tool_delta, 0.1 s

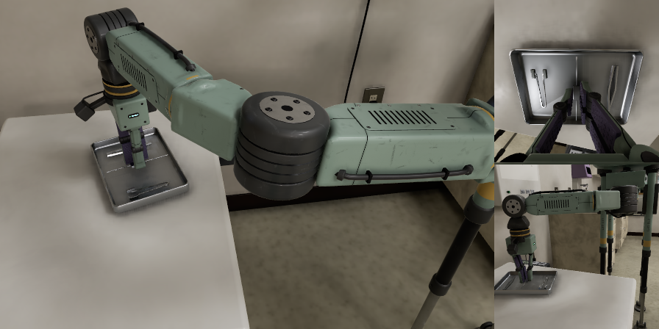R -203 544 658, 0 100 0, -45 0 89, 11. Camera 1277, 1 65 76, 100 -1 0

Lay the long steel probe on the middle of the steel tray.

R500500509500500500489
